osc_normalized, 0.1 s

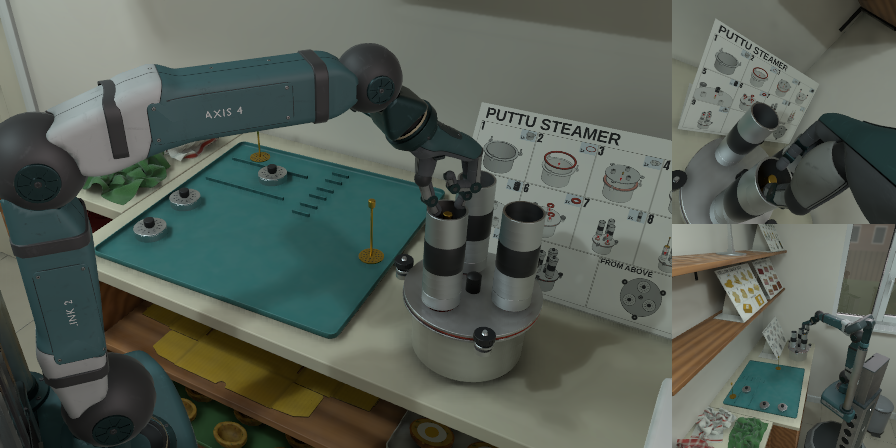R 533 -32 279, 4 0 -100, 99 -10 4, 10, tips 15 29 124, 16 65 125, 7 44 70. Base. Camera 60 -690 781, 35 75 -56, 90 -43 -2

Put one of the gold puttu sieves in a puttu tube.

[0.017, 0.129, -0.011, -0.005, 0.012, 0.071, 0.64, 0.000, 0.000, 0.000, 0.000, 0.000, 0.000, 0.000, 0.000, 0.000, 0.000, 0.000, 0.000]
